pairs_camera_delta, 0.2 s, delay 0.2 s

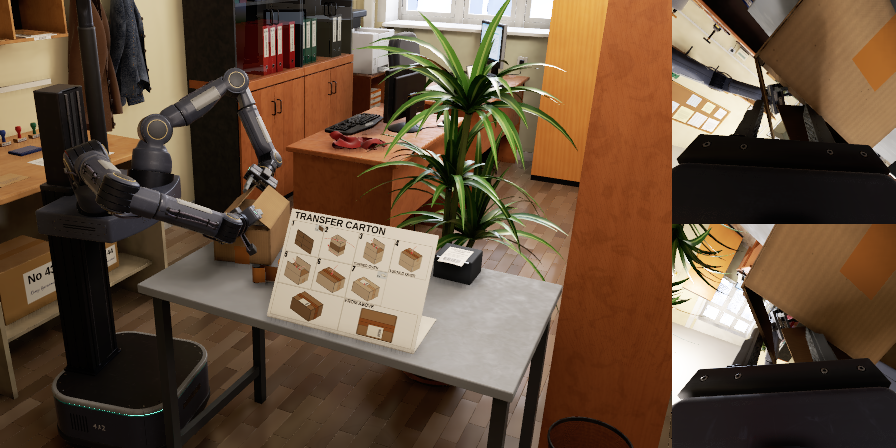R -265 -16 2131, 17 -13 98, -79 57 21, 57. L -282 -101 2337, -18 58 -79, 78 57 25, 53. Base. Camera 932, 2 -93 -37

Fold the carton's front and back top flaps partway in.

R: position x=-12 y=+12 z=+1 rotation rx=-2.8 ry=+1.3 rz=-8.7 grip=-17 | L: position x=+11 y=+11 z=+6 rotation rx=+2.3 ry=-5.5 rz=+7.3 grip=-13 | base forward=+0 left=+0 turn_left=+0.0
